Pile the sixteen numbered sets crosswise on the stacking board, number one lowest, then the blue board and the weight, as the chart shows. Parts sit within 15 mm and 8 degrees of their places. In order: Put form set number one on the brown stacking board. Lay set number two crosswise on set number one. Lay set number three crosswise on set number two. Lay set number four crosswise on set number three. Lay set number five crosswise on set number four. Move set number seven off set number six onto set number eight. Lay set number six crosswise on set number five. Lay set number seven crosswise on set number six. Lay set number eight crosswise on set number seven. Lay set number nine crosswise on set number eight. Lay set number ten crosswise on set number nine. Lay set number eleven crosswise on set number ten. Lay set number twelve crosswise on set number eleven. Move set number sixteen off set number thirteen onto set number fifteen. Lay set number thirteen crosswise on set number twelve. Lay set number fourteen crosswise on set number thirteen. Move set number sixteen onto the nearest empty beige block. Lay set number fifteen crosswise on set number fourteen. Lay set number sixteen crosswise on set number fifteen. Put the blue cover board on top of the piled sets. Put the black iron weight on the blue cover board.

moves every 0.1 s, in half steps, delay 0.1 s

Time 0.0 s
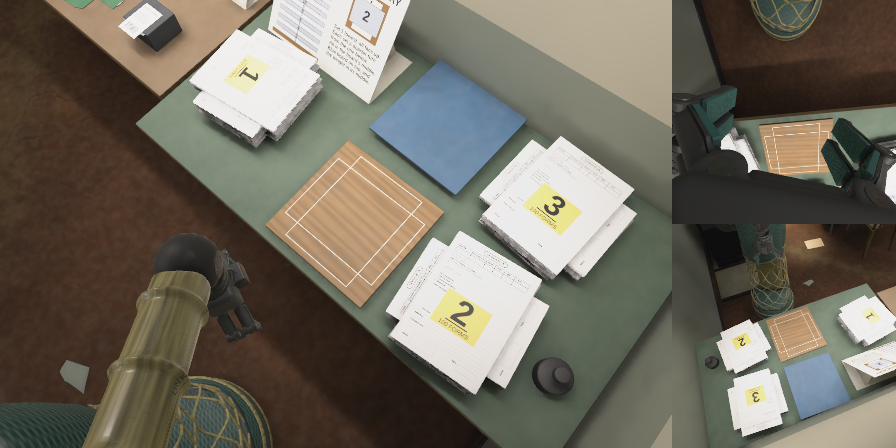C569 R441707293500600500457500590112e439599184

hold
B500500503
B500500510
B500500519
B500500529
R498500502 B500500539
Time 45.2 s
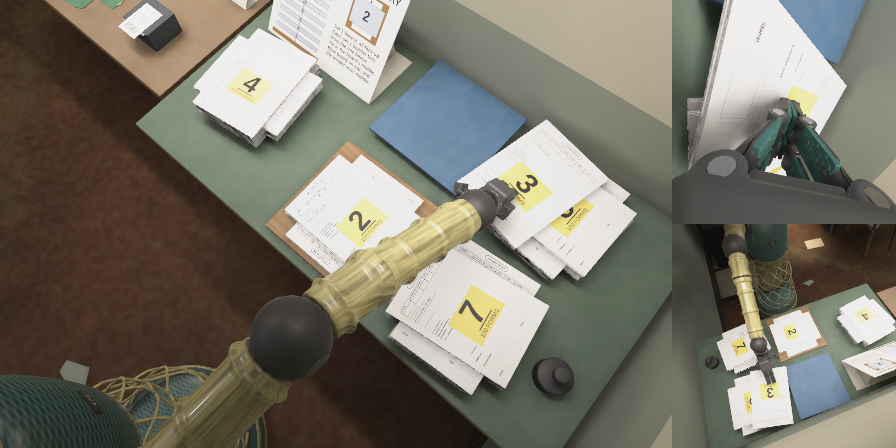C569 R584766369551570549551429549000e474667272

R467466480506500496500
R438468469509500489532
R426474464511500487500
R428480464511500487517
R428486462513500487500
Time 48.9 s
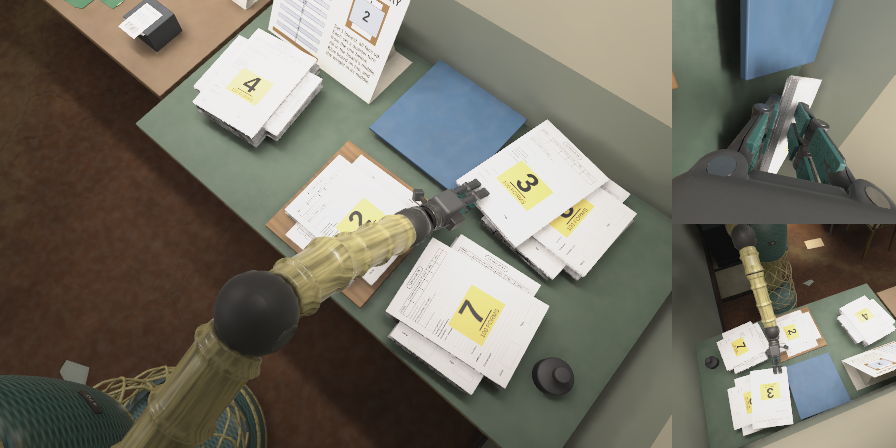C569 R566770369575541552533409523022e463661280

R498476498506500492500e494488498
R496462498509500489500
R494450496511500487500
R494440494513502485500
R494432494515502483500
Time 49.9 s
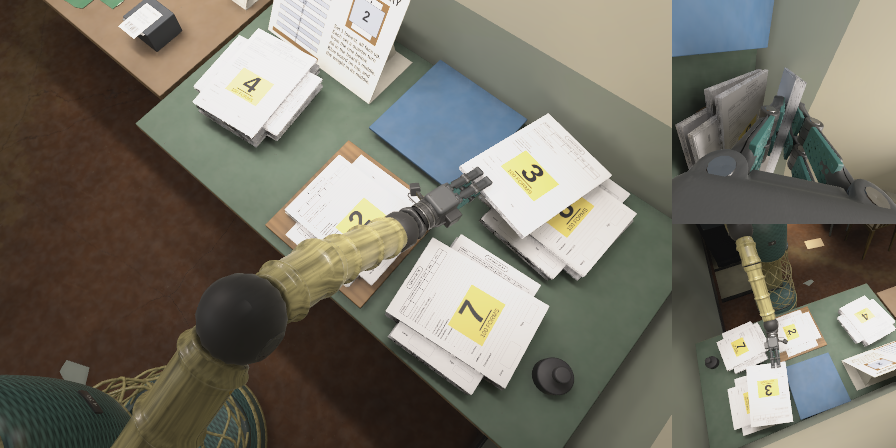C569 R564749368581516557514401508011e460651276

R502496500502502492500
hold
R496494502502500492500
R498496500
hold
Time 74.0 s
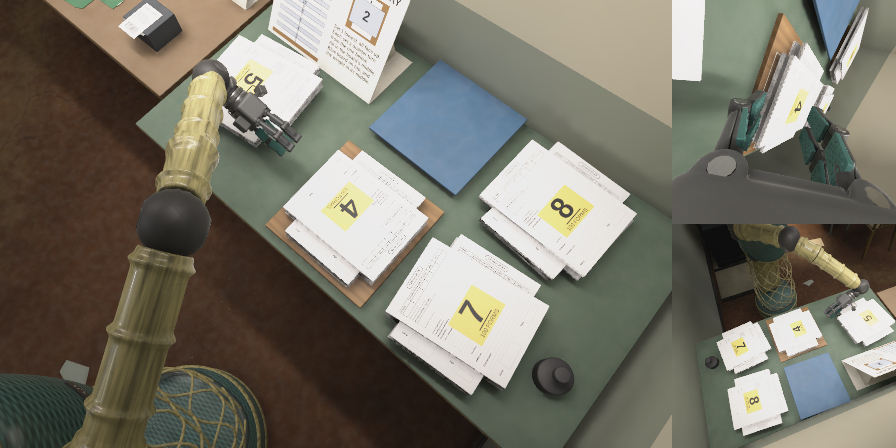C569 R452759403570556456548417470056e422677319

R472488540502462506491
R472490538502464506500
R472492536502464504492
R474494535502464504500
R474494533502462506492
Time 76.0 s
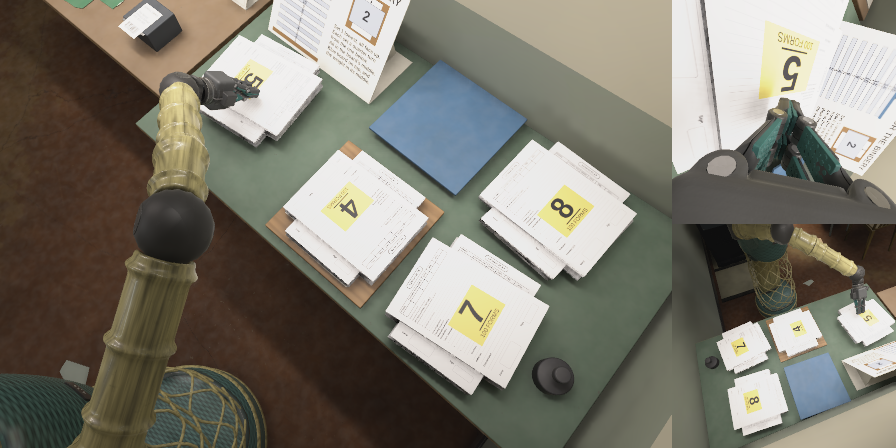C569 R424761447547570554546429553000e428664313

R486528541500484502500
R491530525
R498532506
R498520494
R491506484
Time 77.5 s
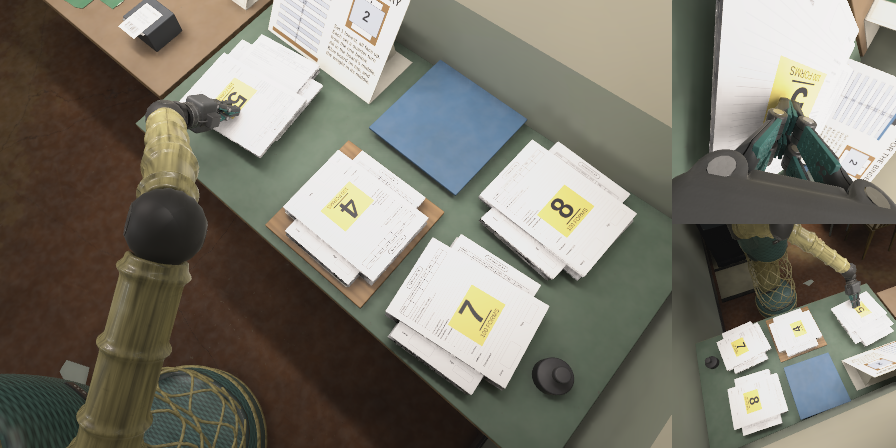C569 R410768436540570558540429558000e427660311

R472460471506500496500
R453454454512502493540
R443458447516502491527
R443464445515500489521
R447470449513500489500
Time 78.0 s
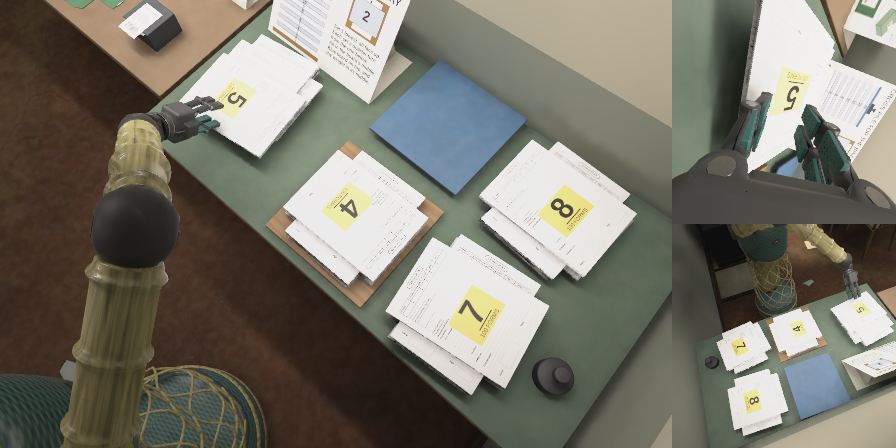C569 R399758426544562565536422551045e422648307

R453476454511502489500
R471488474508502494500
R490496493
hold
hold
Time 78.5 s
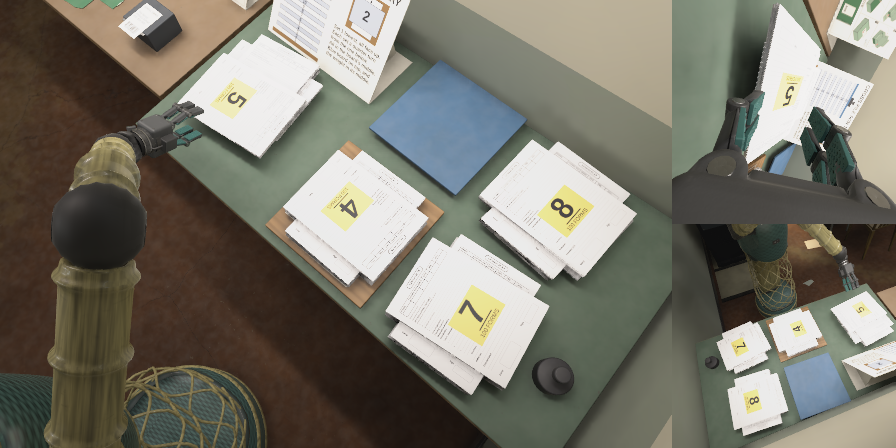C569 R391753418548555569532416545060e414641305

R512538491510500493478e513532517
R523572487517500487471e526568535
R530580500515500489500e520572535
R529558518512500493500e526568529
R525538527506500496500e541564520
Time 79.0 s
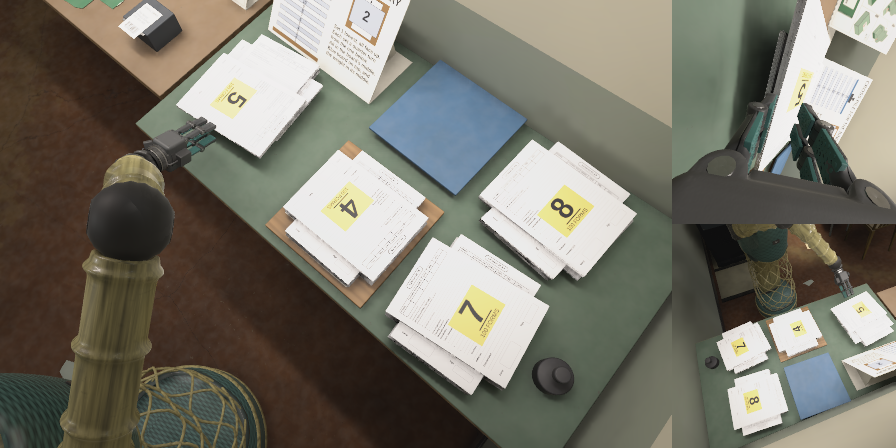C569 R396765417551546573526411537030e418651310

R526526531e535552514
R526520531
R515512523
R505504512
hold
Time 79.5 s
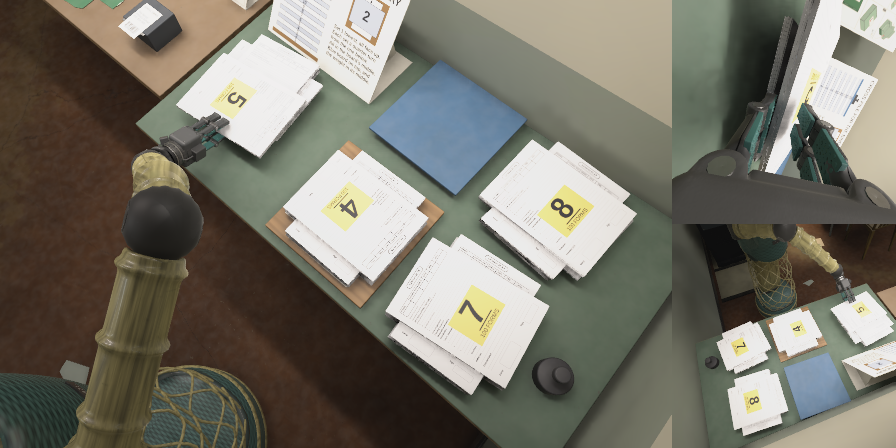C569 R402772425552543574525410535031e424663314

hold
R500500500500500500469
hold
hold
hold
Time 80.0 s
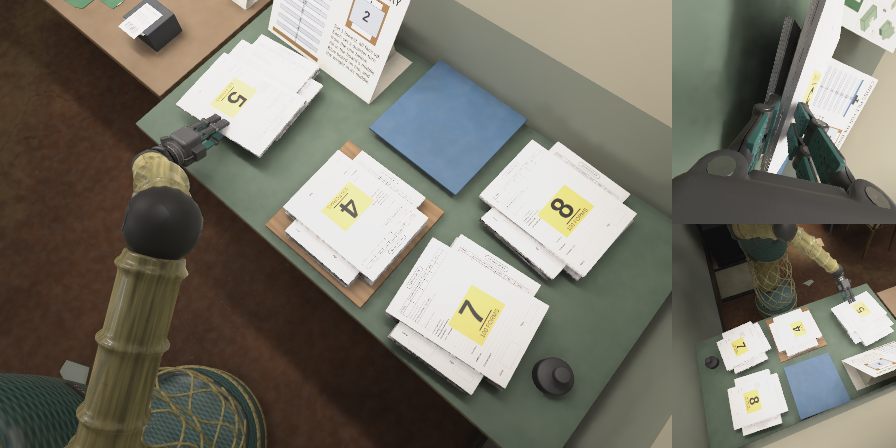C569 R402772425552542574524409535021e424663314

R500498498500500500500
R500488498504500498500
R498476498508500496500
R498464496512500493500
R498456494515500489500
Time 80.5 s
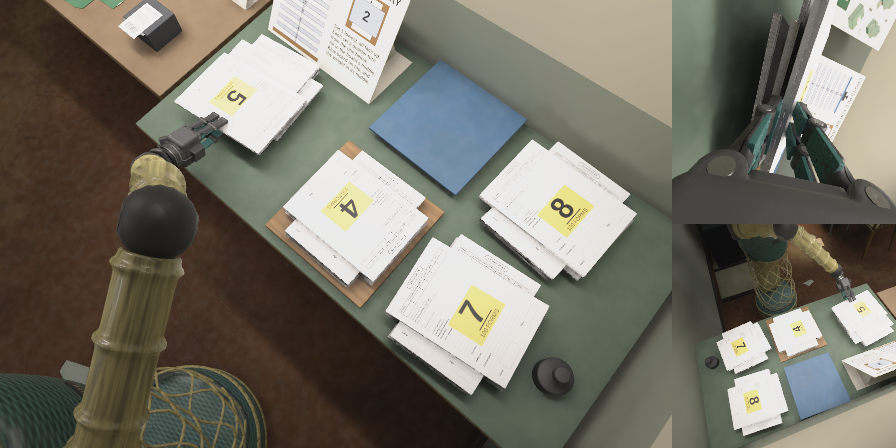C569 R402769425553536576521407530017e422662314

R496454494519500487500
R496456492519500489500e498498500
R493458490514500491500e524504495
R498458492510502493500e520498493
R500470496508502496500
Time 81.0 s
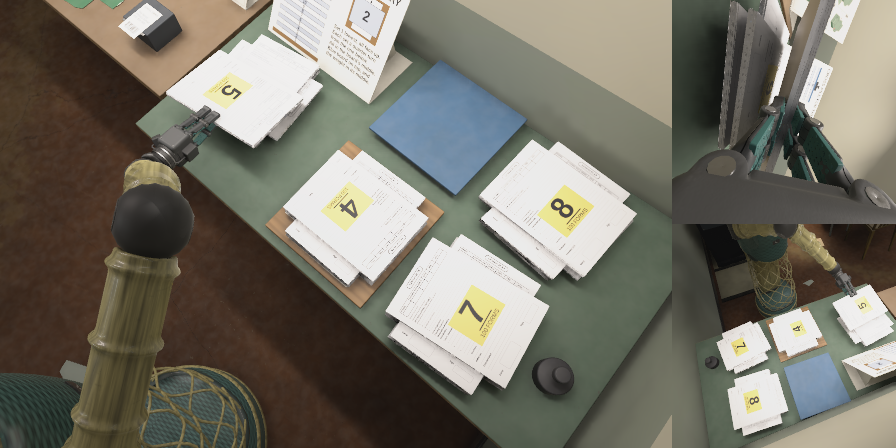C569 R401757423556517581510401514011e422660313

hold
R498496500504500496500
hold
R504496496504498498500
R527490479504492498500
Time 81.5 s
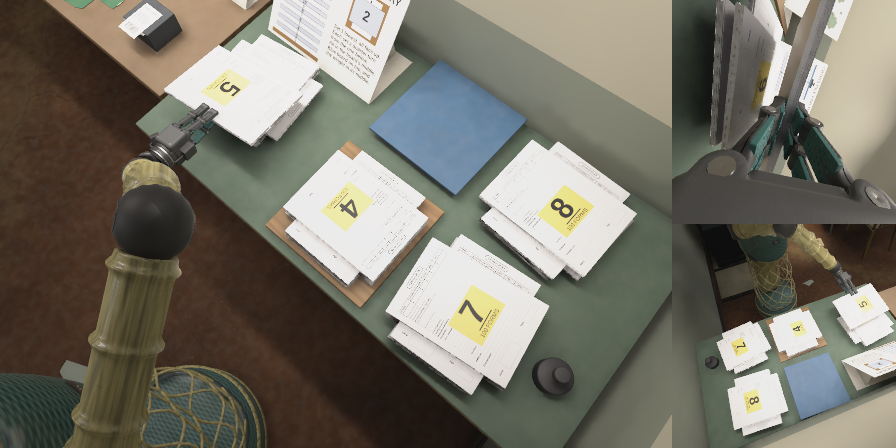C569 R401755423557515581509401512011e422659313

R554482457504484498500
R575476444502478498500
R583476439500476498500
R585480441500474498500
R585482443502472498500
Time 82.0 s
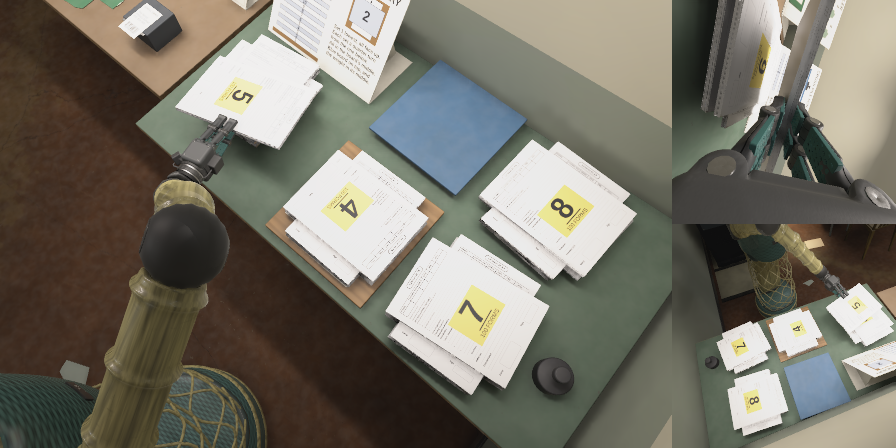C569 R417751410539516591506401514011e439649300

R587482441502470498500
R587482441500470498500
R587482441500468500500
R585484441502468500500
R585486443502470498500
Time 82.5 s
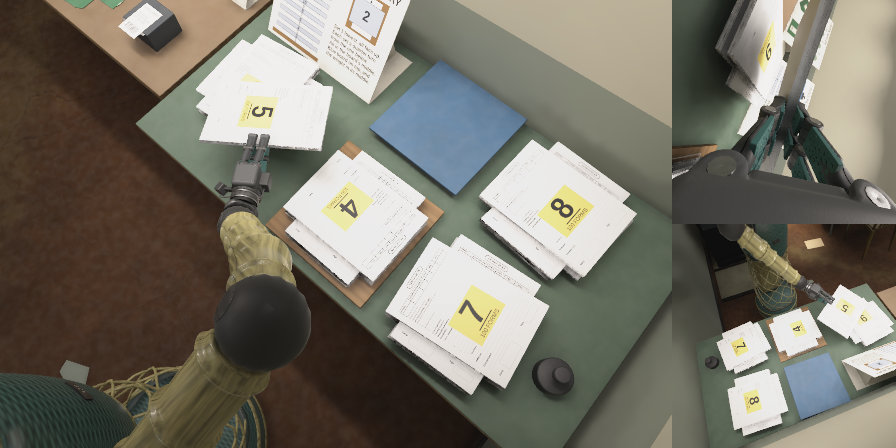C569 R439747395507518598502402518011e469644273

R581488445502470498500e580514393
R573490450502472500500e569520402
R566490456502476500500
R564492458502478498500
R562492461504478498500e557552413
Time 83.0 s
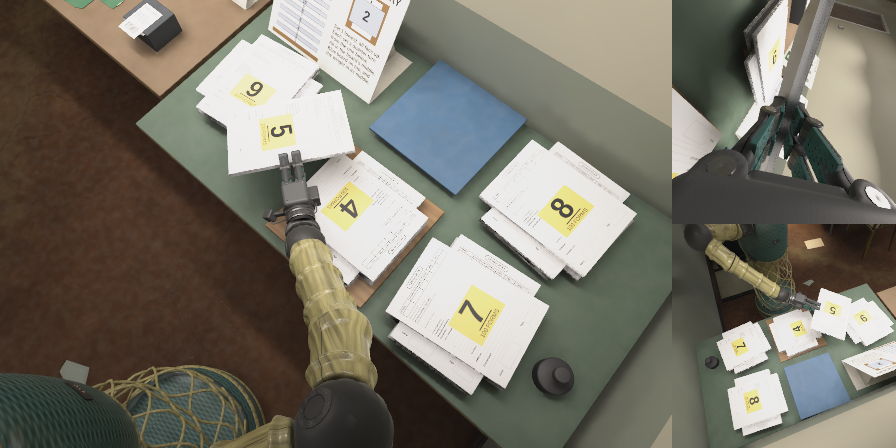C569 R459745381478520596496402519011e493650243

R558494463504480500500e529522442
R556492465504480500500e497480478
R564492458502476500500e480460499
R573494452500472498500e482466503
R585498447500472498500e490484503
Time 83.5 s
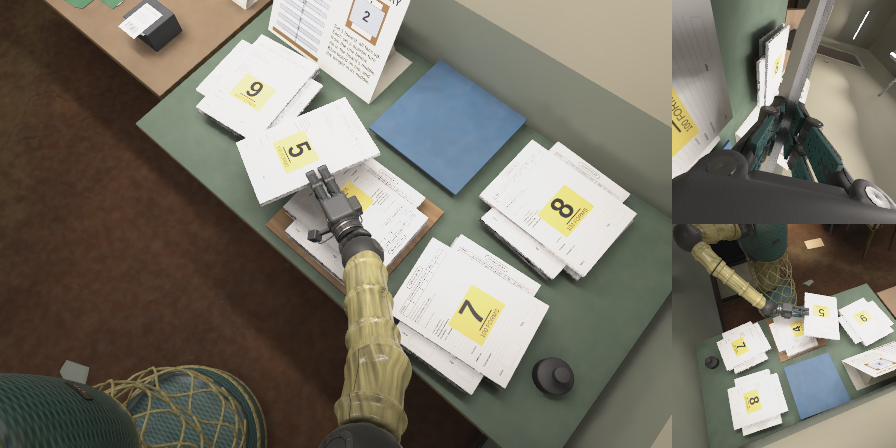C569 R474744371458520589491402518011e497651231

R589500445502472500500e500502502
R585504443502474500500e508516504
R583506445502476498500e512524503
R579508448502478498500e518534503
R573512450502482500500e520538501
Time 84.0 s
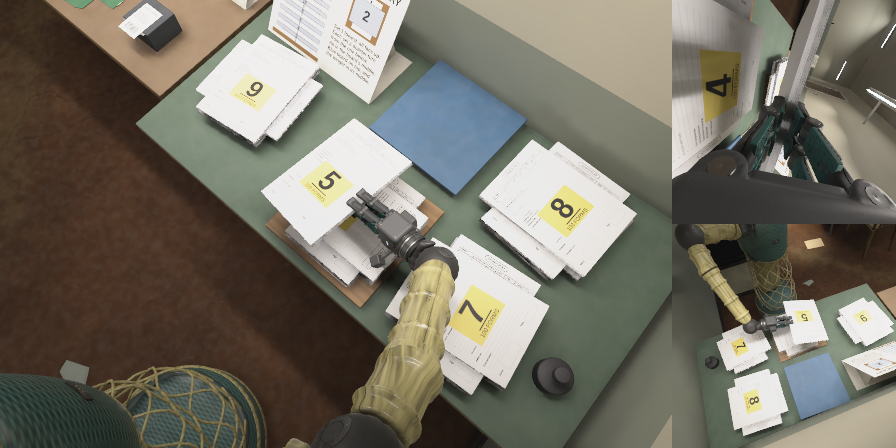C569 R497745355435523572484403517011e496650233

R562514459502490502500e520536495
R548512469e518530491
R525502483504500502500e512518491
R506498494e508510496
Re504506498
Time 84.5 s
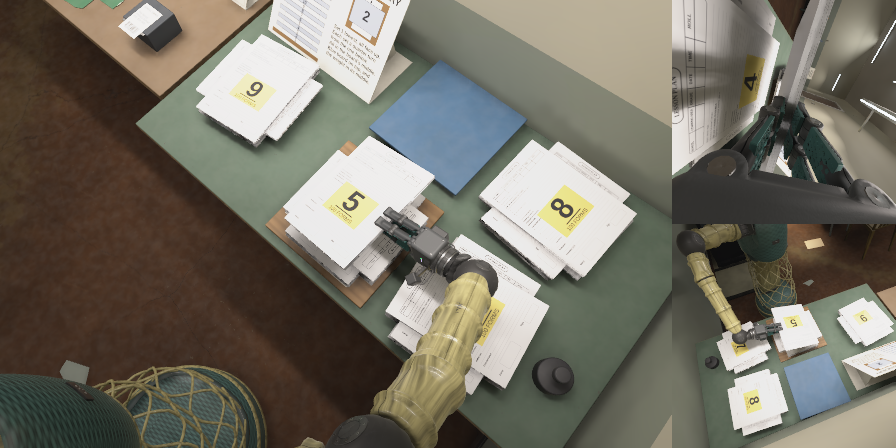C569 R512749345428523566482403515011e500657233

hold
R498496500502500504500
hold
R492512502502500504500
R478538505e509524512
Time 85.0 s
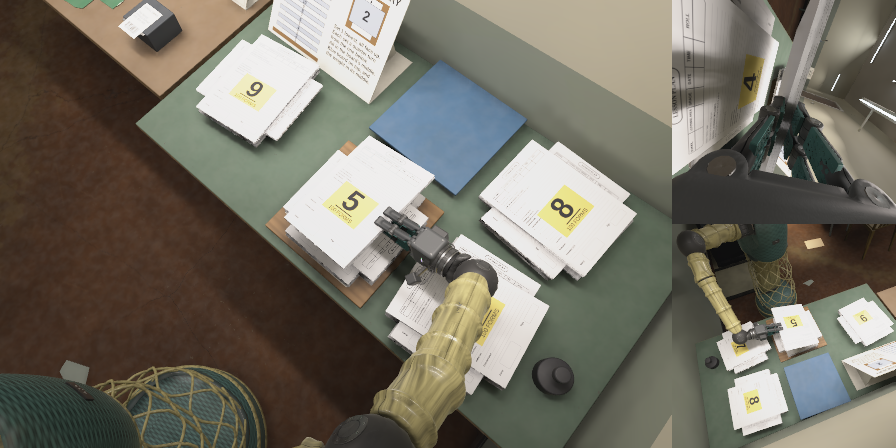C569 R512749345428523566483403515011e500657233

R476552507e511532513
R488544505e511532511
R498530500e508526508
R498520498e506520504
R498516498496498494512e498504506
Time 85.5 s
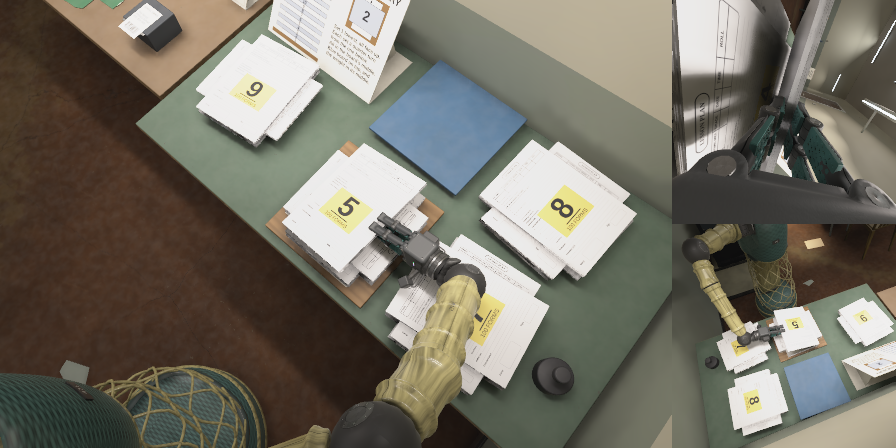C569 R509761346428522566483403515011e501664237

R498512500487498485500e485478515
R496510500481500479517e473458523
R494510502479500477500e468452530
R496512502479500477508
R496512502481500477500
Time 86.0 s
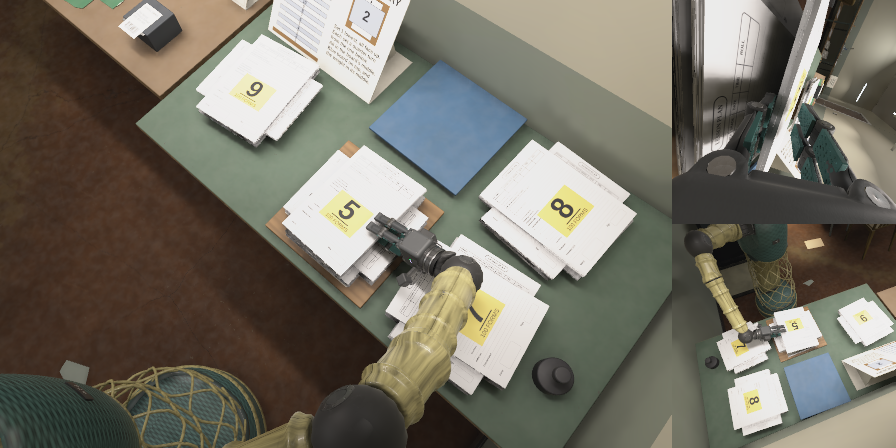C569 R509765346433543560469410529036e497657242

R500510498485500483500
R508502492
R515500485
R519498483500500498500
R523496481e507502484
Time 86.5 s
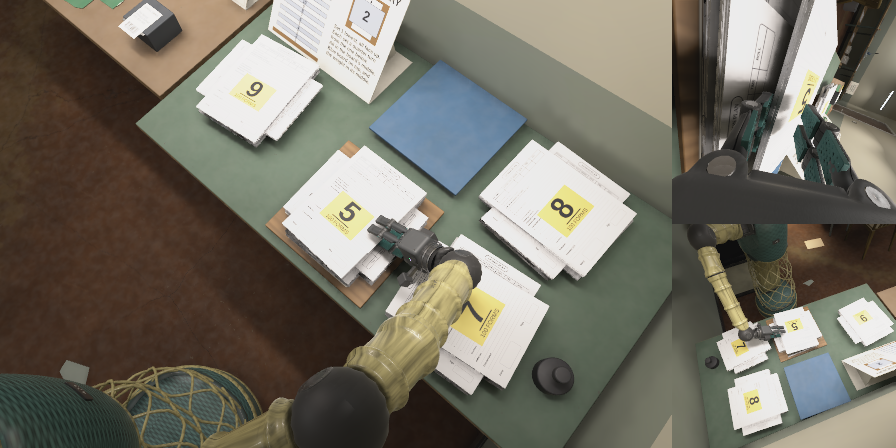C569 R510767345437554556461416537040e491651247

R531492472e513504475
R536478466500500500520
R536458466
R525458477
R507476490
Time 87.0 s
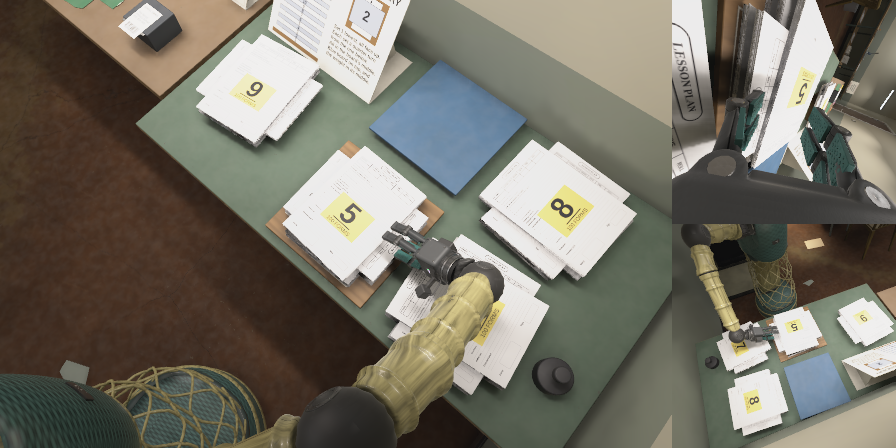C569 R520761336438554556460416537060e493649241

hold
hold
hold
hold
R498498500
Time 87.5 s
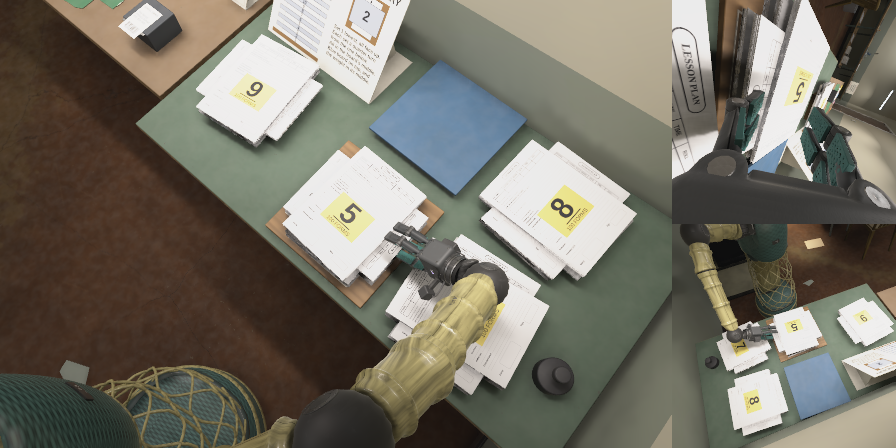C569 R520759336437554556460416537060e492648240

hold
hold
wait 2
R496498502
hold
hold
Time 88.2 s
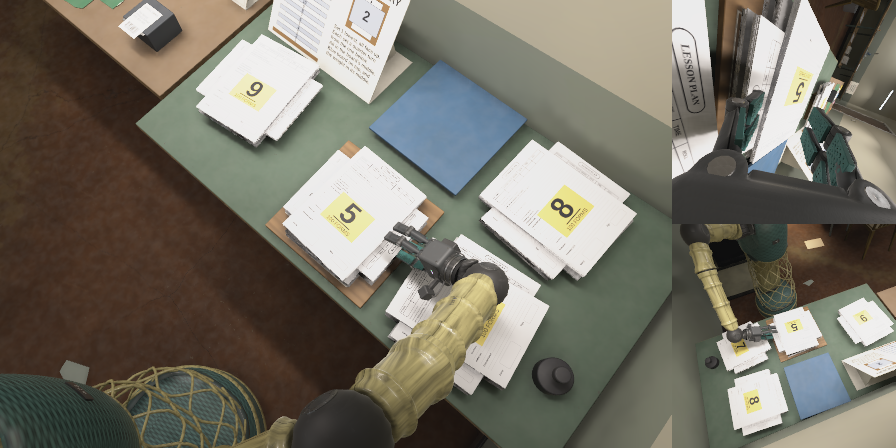C569 R520759336437554556460416537060e492648240

hold
R510464491500510498500e493472474
R519428483498520498491e481442453
R521404477496528496500e467422446
R519402481496534496482e455416446
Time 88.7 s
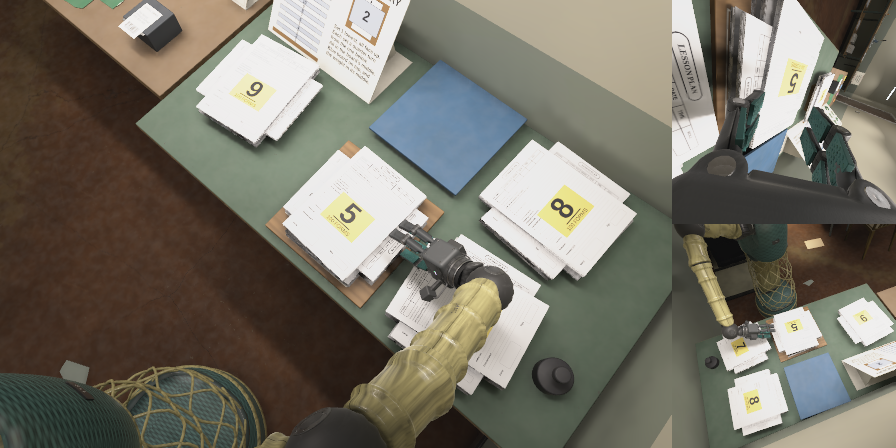C569 R523749333444555562463417541053e490642235

R515406487496536496500e447416451
R511412489494538496489e440418459
R510414491494538496500e434422470
R506416496494536498500e420424496
R503426514494534498500e412430531
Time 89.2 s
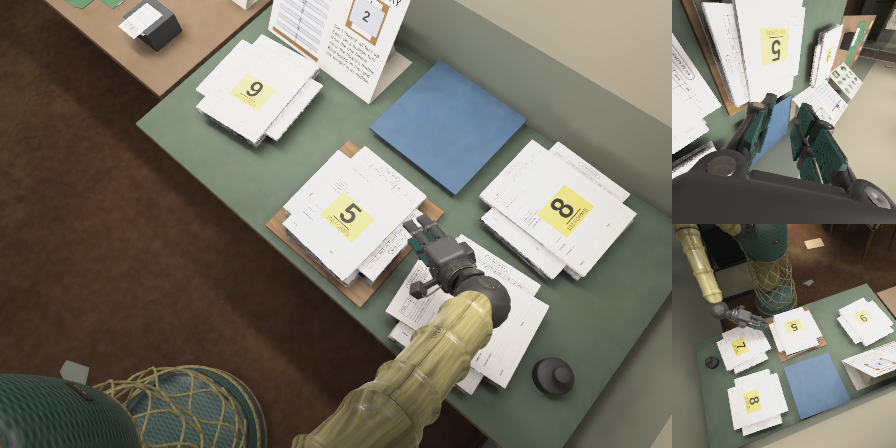C569 R527725330470560574478420556031e475619223

R502440528494530498500
R499466522496518498500
R500490506
hold
hold
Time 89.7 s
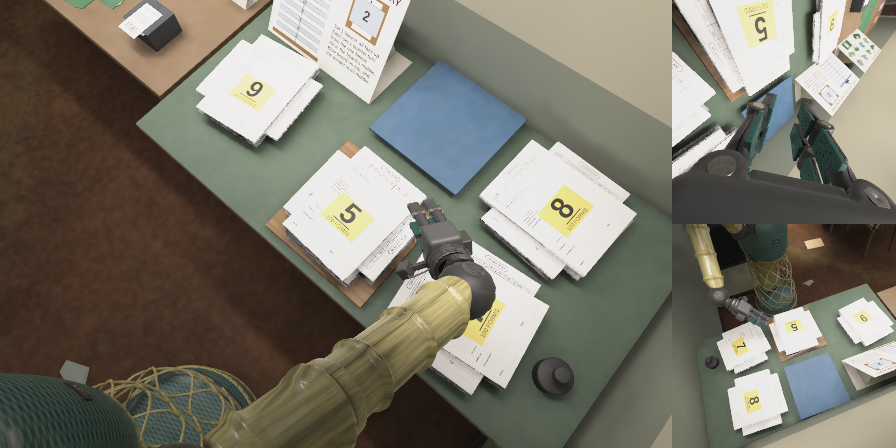C569 R528714333484563576488422562031e460608228

hold
R496498502
R498500502
R498500502
hold
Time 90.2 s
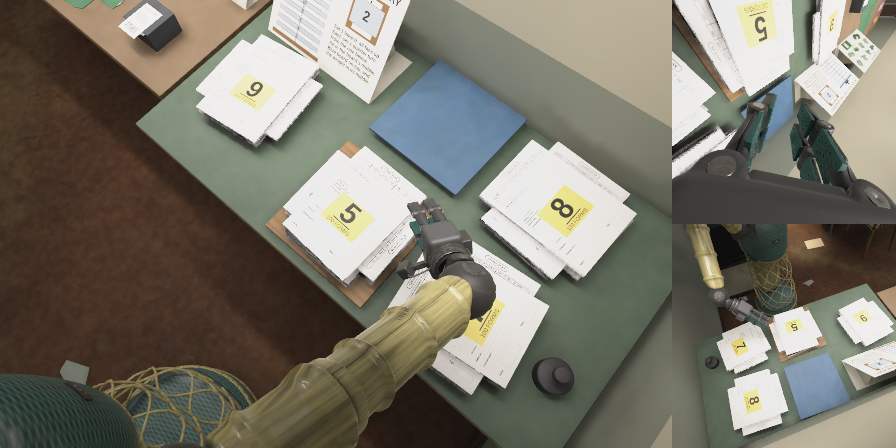C569 R528714334484563576488422562031e460608228

hold
hold
hold
B500500495
B500500481
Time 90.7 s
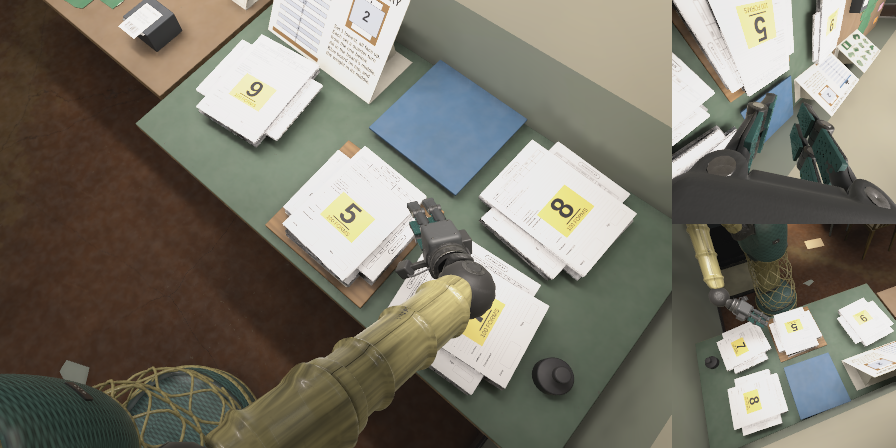C569 R528714334484563576488422562031e460608229

R500498498 B500500464
R502498494 B500500453
R502500494 B500500453
B500500462
B500500479
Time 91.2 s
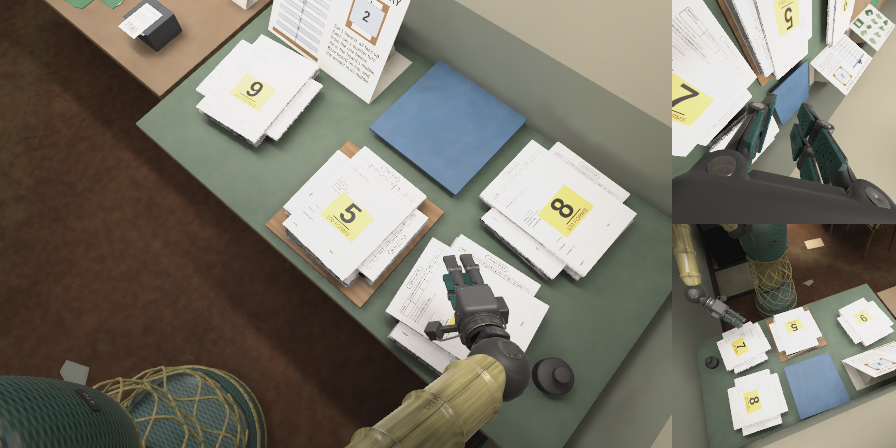C569 R543715303495563578497422563031e461608211

R496498506
R496498508
hold
hold
R503522480498514500492e485494521
